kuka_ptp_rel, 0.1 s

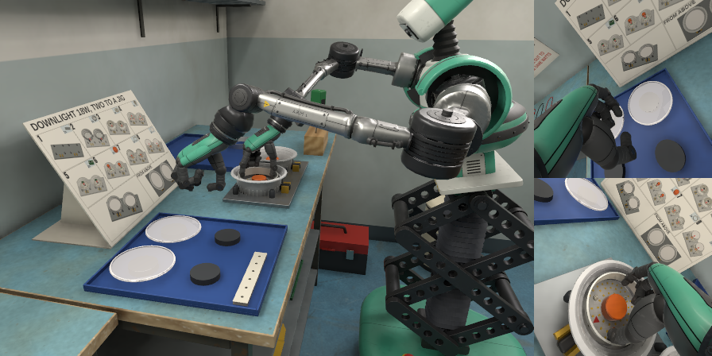R joints 115 3 -109 83 70 -52 62, 554 156 833, 0 -1 -100, 86 50 0, 48, tips 10 5 125, 19 93 126, 6 44 74, -10 40 66, -21 39 59. L joints 82 78 -60 91 72 -65 24, 591 469 904, -1 0 -100, -98 -18 1, 14, tips 17 -26 106, 18 -68 108, 6 -44 74, -10 -40 66, -21 -39 59. Torso joints 159. Base. Camera 279 1169 1229, 22 -91 -36, -97 -24 0

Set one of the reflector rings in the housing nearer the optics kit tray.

R: PTP_REL {A1 -0.07, A2 0.01, A3 -0.03, A4 0.00, A5 -0.09, A6 0.04, A7 0.04}
R: GRIP(64.4)
L: GRIP(14.6)
